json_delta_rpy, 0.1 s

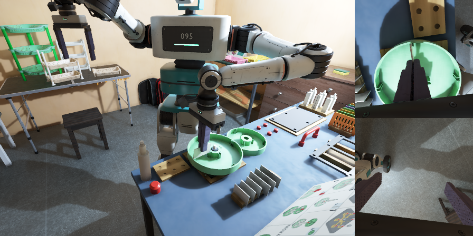R 183 -487 341, 0 0 -100, 0 -100 0, 128. L 404 110 93, 0 0 -100, -73 -69 0, 2. Base. Camera 927 127 517, -85 -18 -50, -21 98 0

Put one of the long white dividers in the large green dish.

{"left": {"position": {"x": -0.1, "y": -0.1, "z": -5.5}, "grip": 0.00}}
